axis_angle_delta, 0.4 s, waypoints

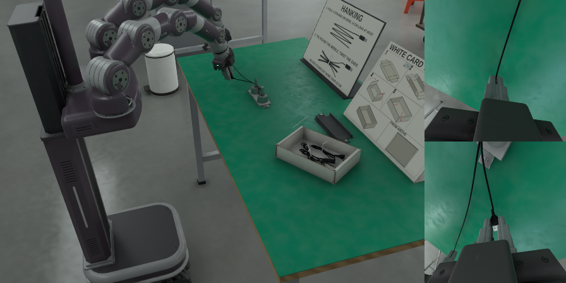R 545 211 47, 27 23 -93, -69 -63 -36, 14. L 595 454 38, 22 12 -97, -95 -18 -24, 2. Base. Camera 120 -1386 838, 17 81 -56, 97 -25 -7

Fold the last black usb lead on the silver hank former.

right position: -5.4 -9.8 0.5; rotation: -0.37 0.09 0.92 46.0; gripper: 0.0
left position: 0.0 0.0 0.0; rotation: 0.81 -0.57 0.12 0.1; gripper: 0.0
base: 0.0 0.0 0.0
